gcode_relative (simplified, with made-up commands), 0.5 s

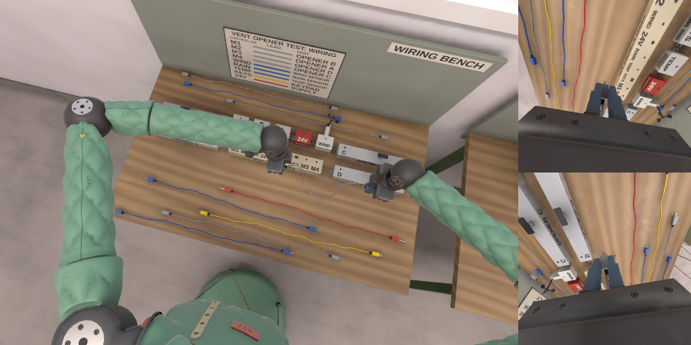R 639 -345 193, -1 20 -98, -100 0 1, 13. L 641 -37 196, -2 -19 -98, 100 2 -3, 13. Base. Camera 304 -46 1265, 27 7 -96, 24 -97 0

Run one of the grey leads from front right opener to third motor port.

T1 G91 G1 X74.2 Y50.0 Z-38.6 A18.8 B0.4 C-0.6 S0.0
T2 G91 G1 X75.6 Y-63.0 Z-37.2 A-18.7 B-1.5 C-1.0 S0.5
